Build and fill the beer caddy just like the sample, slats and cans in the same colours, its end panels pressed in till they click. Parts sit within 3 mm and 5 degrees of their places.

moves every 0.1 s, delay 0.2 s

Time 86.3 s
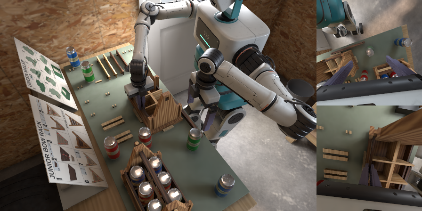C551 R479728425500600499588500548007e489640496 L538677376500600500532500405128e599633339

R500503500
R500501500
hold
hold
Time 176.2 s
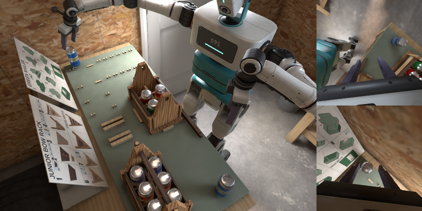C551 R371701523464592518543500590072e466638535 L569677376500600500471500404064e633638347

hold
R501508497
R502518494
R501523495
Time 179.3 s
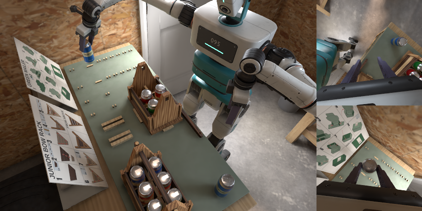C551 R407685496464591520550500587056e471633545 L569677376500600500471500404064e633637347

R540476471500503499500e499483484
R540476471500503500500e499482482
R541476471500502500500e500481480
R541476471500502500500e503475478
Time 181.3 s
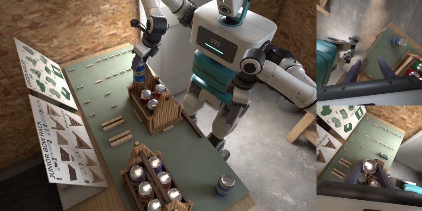C551 R478675444468591527564500577056e485597499 L569677376500600500471500404064e633637347

R500529500
R500528500
R500529500
R501532500
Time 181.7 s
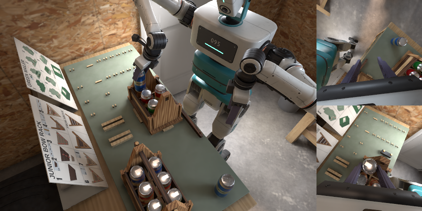C551 R478690444469591527565500576056e480603495 L569677376500600500471500404064e633637347

R500534500
R500530500
R501523500
R501512500
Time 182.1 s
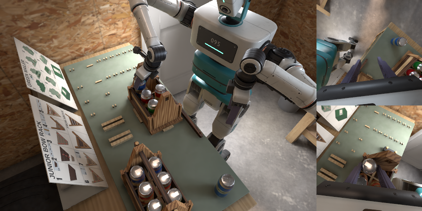C551 R478705444469591527565500576056e477609490 L569677376500600500471500404064e633637347

hold
hold
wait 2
R500499500
R500500500
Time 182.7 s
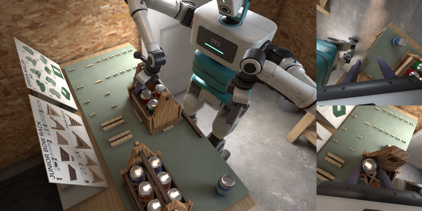C551 R478710444469591527565500576056e476612488 L569677376500600500471500404064e633637347

R501502500
R501503500
hold
R500501500500500500517
hold
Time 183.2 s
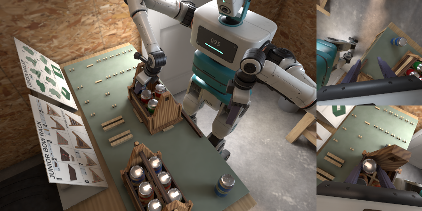C551 R478711444469591527565500576056e476612487 L569677376500600500471500404064e633637347

hold
hold
hold
hold
R500488501 L499503492500497499509
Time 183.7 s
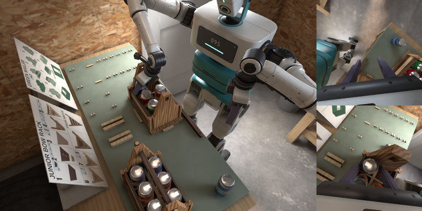C551 R478711444469591527565500576073e476613487 L569677376500600500471500404064e633637347

R500475500 L499506482499493498500
R500463500 L499508474499489496500
R500455500e509479515 L497510468499486495500
R500450500 L497512465499484495500
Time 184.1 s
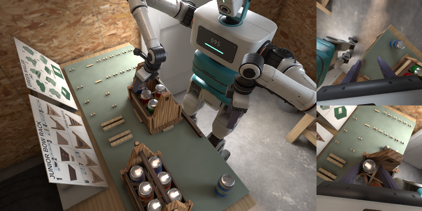C551 R478704444469591527565500576073e477610489 L569679371503600499478500402064e633638347

R500449501500500500500 L497512463499484495500e497498500
R495451502499500499500 L497512463499484494500e495494500
R488457505498500497500 L496512464500484495500e492493500
R475477509496500494500 L496512464500484495500e491493500
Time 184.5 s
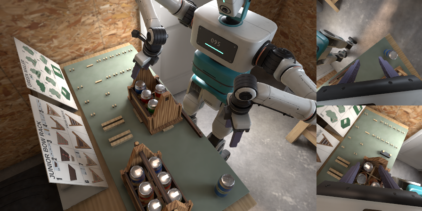C551 R478681444469592526565501576073e481601497 L568684355511599501502501400074e632639347

R463500512494500492500 L496511464500484495500e486497499
R458517514493500491500 L495512465500484495500e485500499
R460526514493500492500 L496514465501484495500
R462529513493500492500 L497516466501485495500
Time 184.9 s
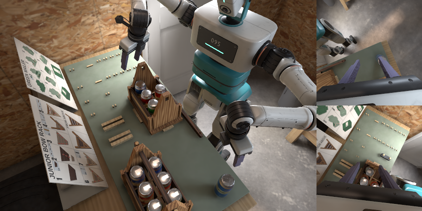C551 R466674449479596518565500576073e478603509 L566689339519598506527501404074e627637347

R462528513493500492500 L497518469501487496500
R463527513493500492500 L497519480500492498500
R466525511493501493500 L498518492500496499500
R474519509494501495500 L499511498
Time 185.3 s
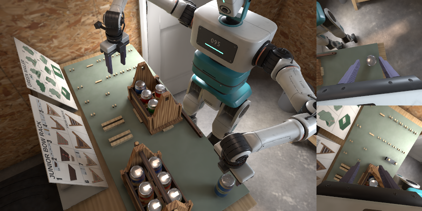C551 R448687455492599507565499576073e471615522 L565697325524596513548500412073e618639346

R482513506496500497500
R490506503
R497502501500500500500
hold
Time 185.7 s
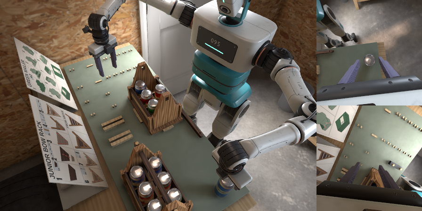C551 R438695459500600500565500576073e468624527 L564701324524596514549500413073e616641346

hold
hold
hold
L500509500
L500518500
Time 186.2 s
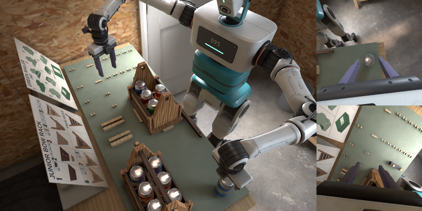C551 R438695459500600500565500576073e468624527 L564701324524596514549500413073e616641346

L500524499
L500524499
L500522500
L500518500
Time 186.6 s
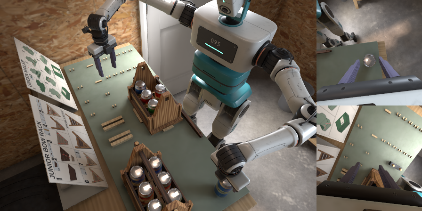C551 R438695459500600500565500576073e468624527 L564707324524596514549500413073e616644346

L501510500
L500503500
hold
L500500500500501500477
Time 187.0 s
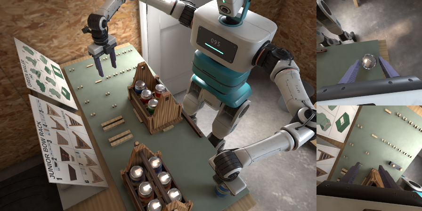C551 R438695459500600500565500576073e468624527 L564715324524596514549500413073e616647345

hold
hold
hold
hold
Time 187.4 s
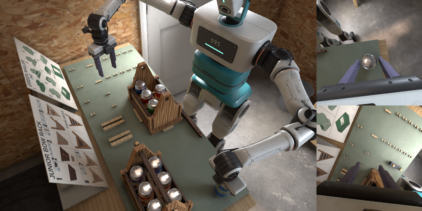C551 R438695459500600500565500576073e468624527 L564715324524596514548500413068e616647345

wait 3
L498490506500498500500
L495480514500495500500
L489475527499492500500
L485474539500488500500
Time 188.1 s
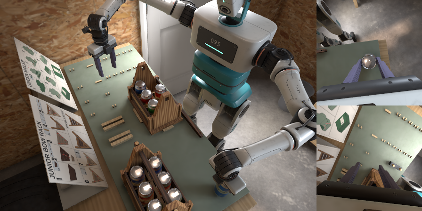C551 R438695459500600500565500576073e468624527 L564714325524596514550500413057e617647345

L483475545501486500500e498489501
L482476547501485500500e496489501
L482477548501485500500e493491501
L482477549501485500500e492490502
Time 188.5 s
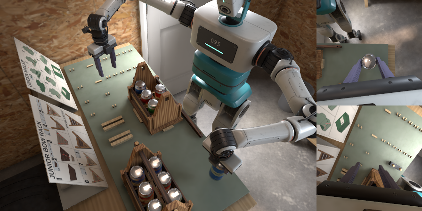C551 R438695459500600500565500576073e468624527 L558703340521596517564500423057e617642346

L481478549500485500500e490488503
L481477548500486500500
L481477548501486500500
L482478547501485500500
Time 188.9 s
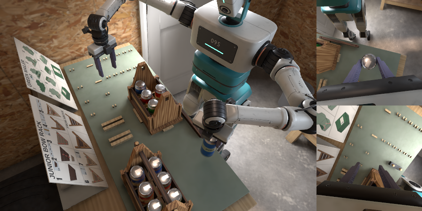C551 R438695459500600500565500576073e468624527 L551694361517596521580499439057e614638347

L482477547501485501500
L482477548501485500500e483483507
L481477547501485500500e481481509
L481478547500485500500e480481511
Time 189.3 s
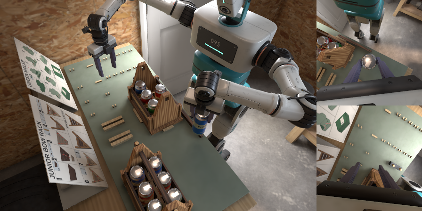C551 R438695459500600500565500576073e468624527 L543684382512596524591500459057e607633349

L481478547500485500500e479480513
L481478547501485500500e478479515
L478480546501485501500e476480518
L475483545500485501500e474481521
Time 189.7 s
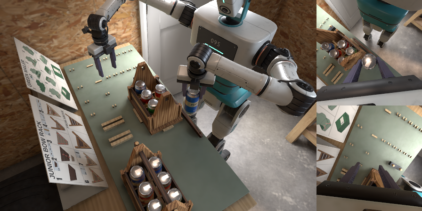C551 R438695459500600500565500576073e468624527 L535674404506596526598499481057e597623354

L471487544500485500500e472482524
L467491542501485500500e470484527
L464495540501485501500e470487530
L462497538500485501500
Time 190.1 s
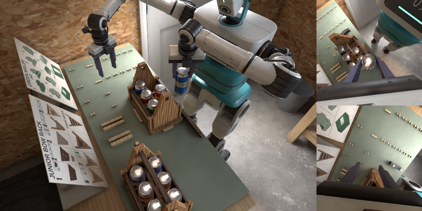C551 R438695459500600500565500576073e468624527 L524667424500596527600499504057e585615364

L461500537500484501500
L461504536500484501500
L464515533500485501500
L469526527500486501500
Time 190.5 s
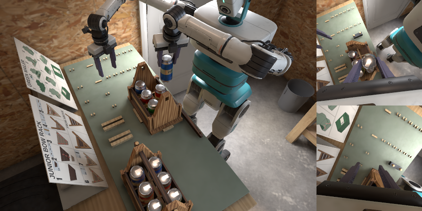C551 R438695459500600500565500576073e468624527 L508666442493596526596499527057e571610379

L481535515501490501500
L492538504501493501500e493510500
L498535498e497508496
L500530498500498500500
